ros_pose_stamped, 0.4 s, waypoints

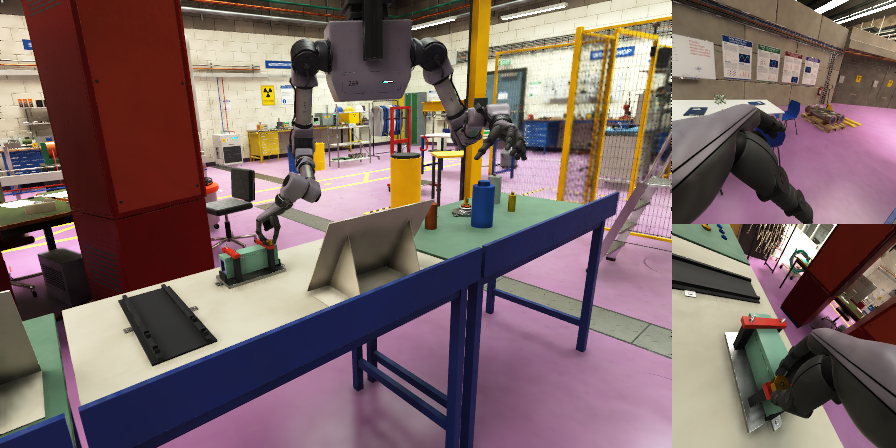R 158 -398 127, 1 0 -100, -33 -94 0, 17, tips 15 30 124, 22 62 126, 5 61 125, -12 43 56, -28 41 51. L 459 262 427, 40 -63 -66, -91 -32 -24, 96, tips 15 12 123, 26 -105 124, 5 -106 125, -16 -106 122, -40 -102 103. Base. Camera 1521 -316 569, -95 11 -28, 13 99 -4
right_pose: {position: {x: 0.1581, y: -0.3979, z: 0.1275}, orientation: {x: -0.986, y: 0.167, z: -0.006, w: 0.001}}
right_gripper: {position: 0.0169}
right_thumb: {thumb_x: 0.0145, thumb_y: 0.0301, thumb_z: 0.1242}
right_index: {index_x: 0.0218, index_y: 0.0624, index_z: 0.1256}
right_middle: {middle_x: 0.0050, middle_y: 0.0615, middle_z: 0.1249}
right_ring: {ring_x: -0.0118, ring_y: 0.0427, ring_z: 0.0555}
right_little: {little_x: -0.0278, little_y: 0.0405, little_z: 0.0511}
left_pose: {position: {x: 0.4590, y: 0.2621, z: 0.4273}, orientation: {x: 0.716, y: -0.566, z: 0.387, w: 0.136}}
left_gripper: {position: 0.0960}
left_thumb: {thumb_x: 0.0151, thumb_y: 0.0120, thumb_z: 0.1231}
left_index: {index_x: 0.0259, index_y: -0.1055, index_z: 0.1244}
left_middle: {middle_x: 0.0050, middle_y: -0.1063, middle_z: 0.1253}
left_ring: {ring_x: -0.0161, ring_y: -0.1064, ring_z: 0.1217}
left_little: {little_x: -0.0397, little_y: -0.1021, little_z: 0.1031}
base: {forward: 0.0000, left: 0.0000, turn_left: 0.000}

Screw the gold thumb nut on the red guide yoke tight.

right_pose: {position: {x: 0.1585, y: -0.3986, z: 0.1285}, orientation: {x: -0.871, y: 0.492, z: -0.001, w: 0.002}}
right_gripper: {position: 0.0024}
right_thumb: {thumb_x: 0.0182, thumb_y: 0.0523, thumb_z: 0.1162}
right_index: {index_x: 0.0208, index_y: 0.0498, index_z: 0.1217}
right_middle: {middle_x: 0.0050, middle_y: 0.0515, middle_z: 0.1209}
right_ring: {ring_x: -0.0117, ring_y: 0.0427, ring_z: 0.0554}
right_little: {little_x: -0.0276, little_y: 0.0406, little_z: 0.0512}
left_pose: {position: {x: 0.4593, y: 0.2619, z: 0.4270}, orientation: {x: 0.715, y: -0.566, z: 0.387, w: 0.137}}
left_thumb: {thumb_x: 0.0150, thumb_y: 0.0119, thumb_z: 0.1231}
left_index: {index_x: 0.0259, index_y: -0.1054, index_z: 0.1244}
left_middle: {middle_x: 0.0050, middle_y: -0.1062, middle_z: 0.1253}
left_little: {little_x: -0.0397, little_y: -0.1020, little_z: 0.1032}
